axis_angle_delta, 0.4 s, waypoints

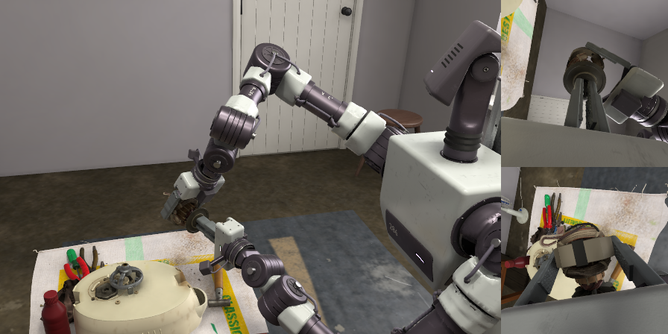R 567 -318 211, 39 -38 -84, -85 -49 -17, 85. L 530 -258 212, 48 -87 8, -3 8 100, 7. Camera 657 718 828, -23 -87 -43, -97 24 2

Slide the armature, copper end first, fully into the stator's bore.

right position: 0.0 0.0 0.2; rotation: -0.53 -0.85 0.02 0.2; gripper: 7.5
left position: 0.1 -0.2 0.3; rotation: 0.84 0.23 0.49 1.1; gripper: 0.0
